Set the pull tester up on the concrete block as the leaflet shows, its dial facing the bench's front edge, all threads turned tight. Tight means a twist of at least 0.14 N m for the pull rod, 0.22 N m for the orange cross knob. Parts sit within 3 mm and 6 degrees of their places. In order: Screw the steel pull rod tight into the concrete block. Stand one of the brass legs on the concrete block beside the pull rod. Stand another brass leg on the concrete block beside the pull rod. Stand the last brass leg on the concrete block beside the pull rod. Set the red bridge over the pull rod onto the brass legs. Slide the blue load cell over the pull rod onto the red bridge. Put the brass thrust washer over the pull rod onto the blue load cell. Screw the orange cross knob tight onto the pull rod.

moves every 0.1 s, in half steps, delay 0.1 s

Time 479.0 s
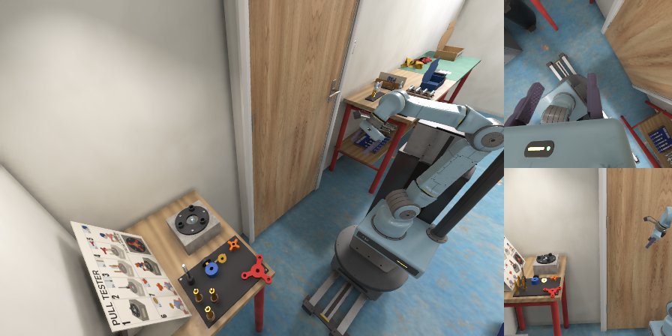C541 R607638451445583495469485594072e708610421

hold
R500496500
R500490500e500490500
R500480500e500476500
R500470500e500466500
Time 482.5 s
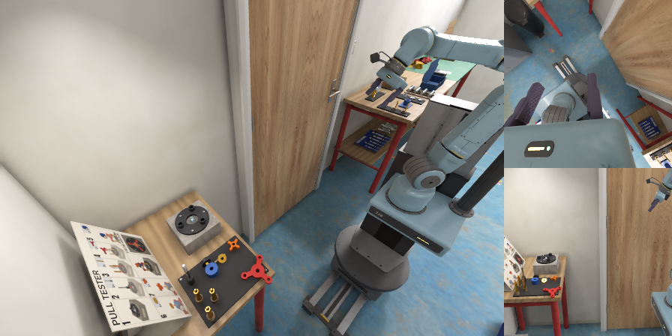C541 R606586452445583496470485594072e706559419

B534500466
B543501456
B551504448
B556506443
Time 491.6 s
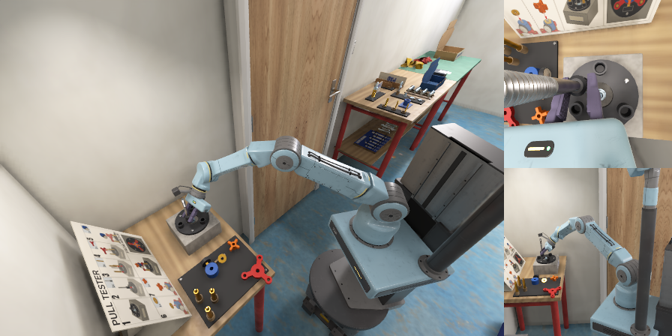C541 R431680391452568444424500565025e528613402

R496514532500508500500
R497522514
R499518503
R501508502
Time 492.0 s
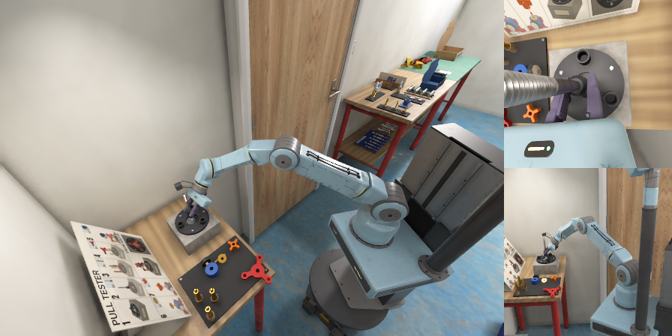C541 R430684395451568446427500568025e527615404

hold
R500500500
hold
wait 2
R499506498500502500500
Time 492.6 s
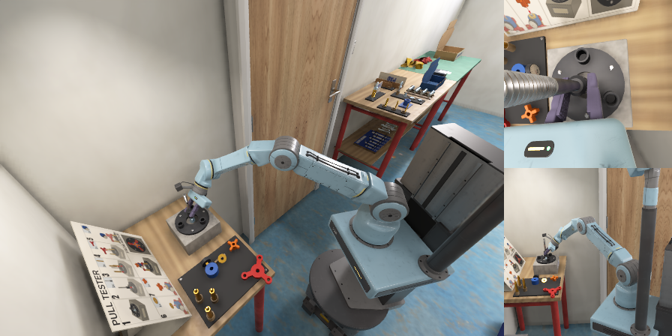C541 R430684396451568446427500568025e527616404

R501512497
R501514497
R500512500500502500500
R500506500500508500500
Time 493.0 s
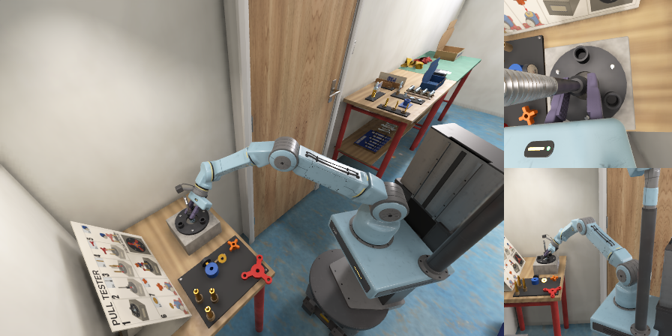C541 R430687395450568447427500569025e527616404

R500506500500514500500
R501506502500522500500
R501504502500530500500
R501504502500534500500
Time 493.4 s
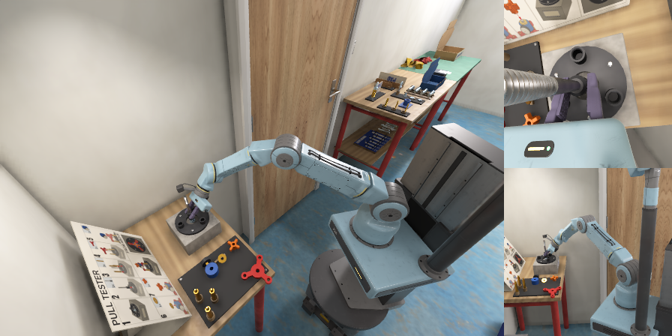C541 R430687396442568455440500580025e529611402

R501502502499532498500
R500502500499518498500
hold
R499502498
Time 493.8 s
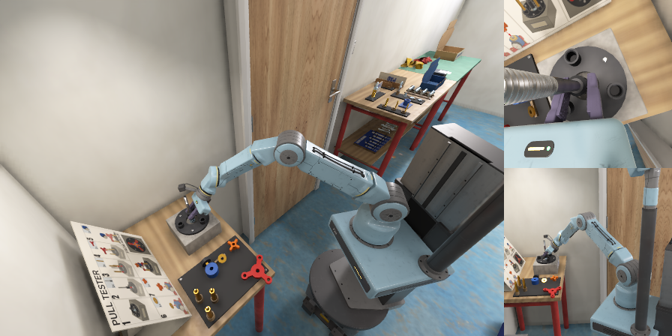C541 R430687396436568464452500588025e530608400

hold
R499502498499500498510
R499502498499500498505
R501502502498500501500
R507504506493496514500
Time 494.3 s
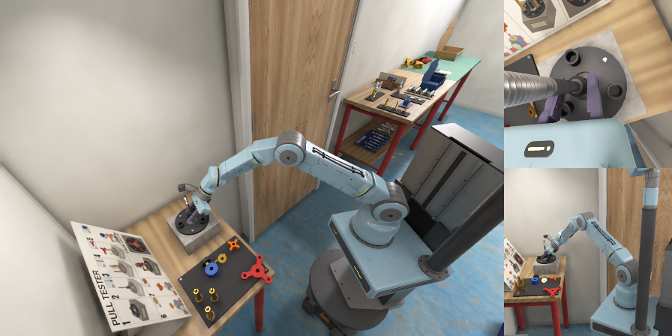C541 R430687396436568464452501588030e530608401

R510504513488492523500e517512586
R507502517492494517500
R495498513
R469500489
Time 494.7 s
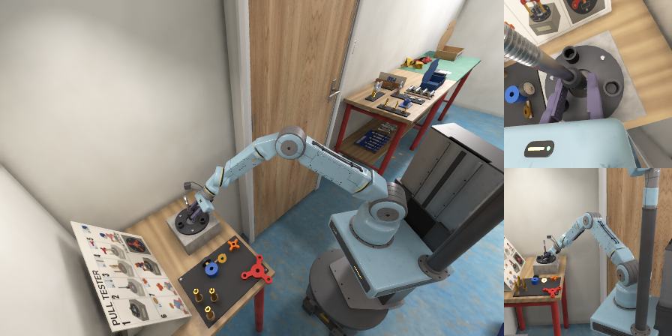C541 R432687398430558458448500586031e532610412

R450500474
R467502469500500500500
R500502480
R535498505
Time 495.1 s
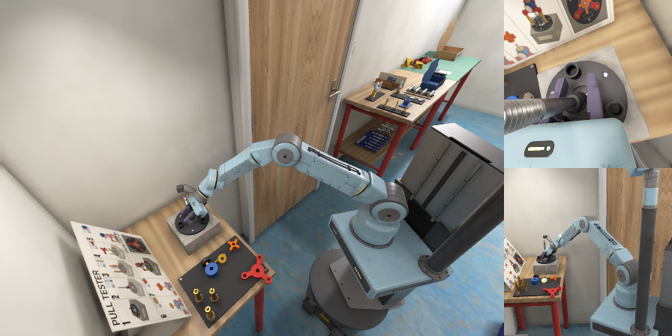C541 R425688394430558457448500585030e529613408

R550498526
R536498528
R500498520
R464502498
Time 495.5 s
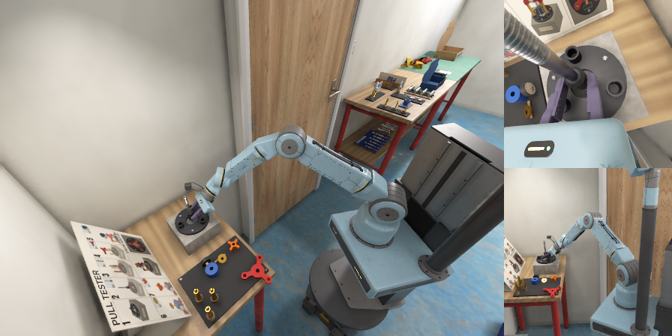C541 R432687398430558458448500585030e532610413

R450504474
R465502469
R499502478
R534498503
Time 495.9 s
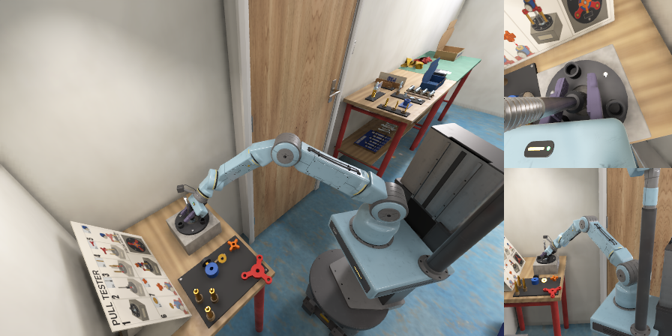C541 R425688394430558457448500585030e529613408

R550500524
R534500529
R502500519
R466502497
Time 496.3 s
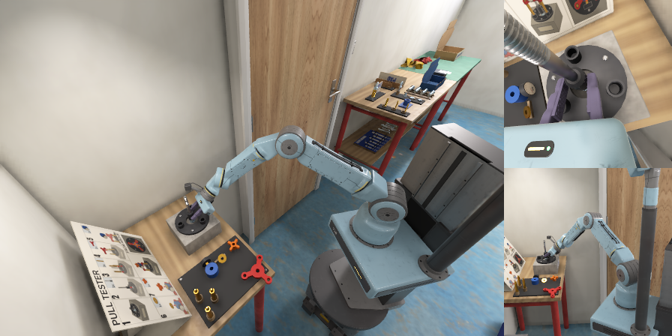C541 R432688398430558458448500585030e532610413

R450502474
R466500471
R499500478
R534498503
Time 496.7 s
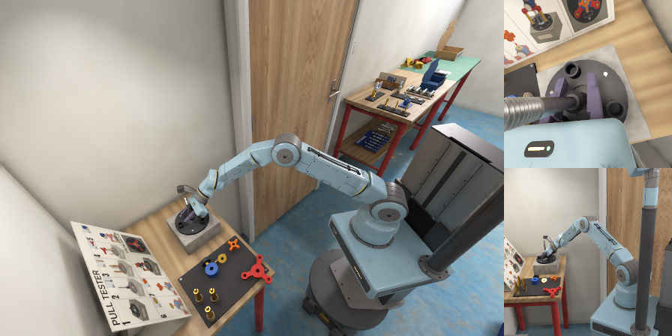C541 R425688394431558457448500585030e529614407

R550500524
R534500529
R500500520
R466502497
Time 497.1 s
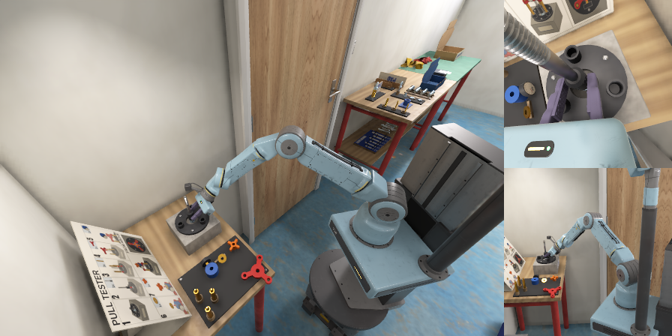C541 R432688398430558458448500585030e532610413

R450502476
R467500469
R499500478
R534498503
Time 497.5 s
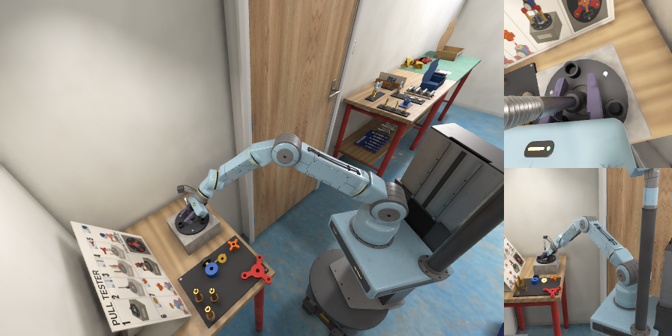C541 R425688394431558457448500585030e529614408

R550500524
R534500529
R500500520
R466502497
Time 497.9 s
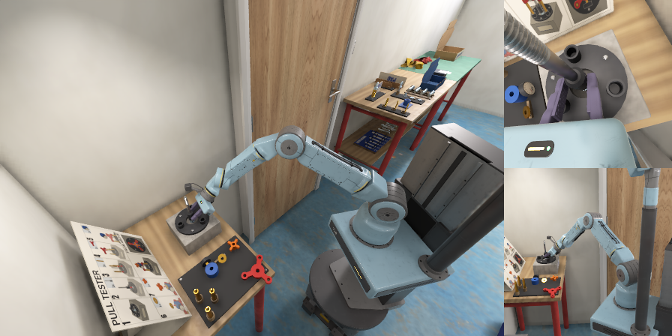C541 R432688398430558458448500585030e533610413

R450502476
R465500469
R499500478
R534498503
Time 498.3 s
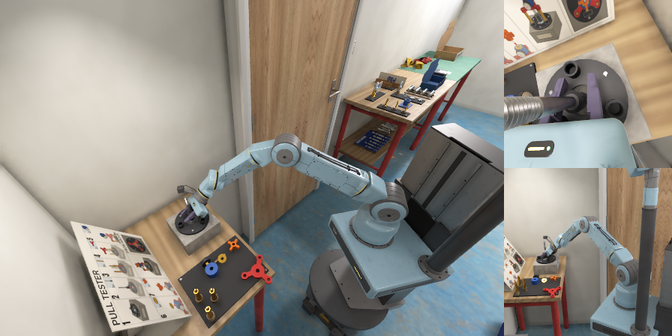C541 R425689394431558457448500585030e529614408

R552500524
R542498517
R519498503
hold
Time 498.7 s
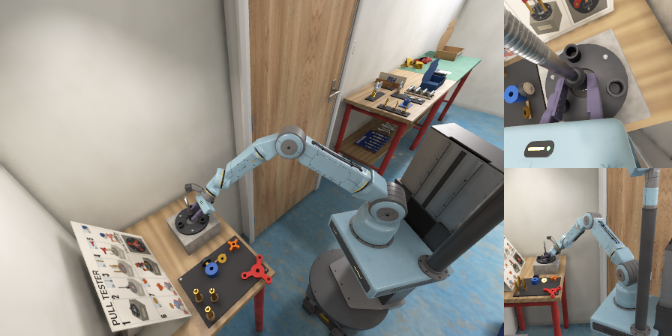C541 R433689398430558458448500586030e533609413

hold
R495500504
R485500511
R463500496
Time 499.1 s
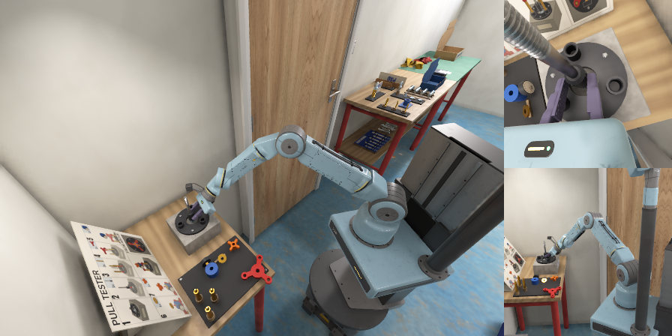C541 R432689398430558458448500586030e532611413

R450500474
R465500469
R499502478
R534500503
